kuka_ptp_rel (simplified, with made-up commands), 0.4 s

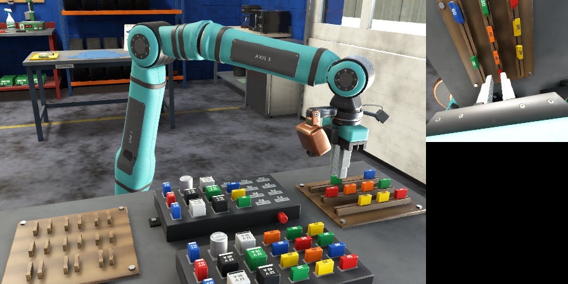R joints -44 9 89 0 82 130, 551 479 75, 0 -1 -100, 100 7 0, 18. Camera 1283 1 460, -91 22 -36, 23 97 0

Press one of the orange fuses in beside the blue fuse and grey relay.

PTP_REL {A1 -0.83, A2 1.68, A3 1.33, A4 0.01, A5 -3.06, A6 0.83}
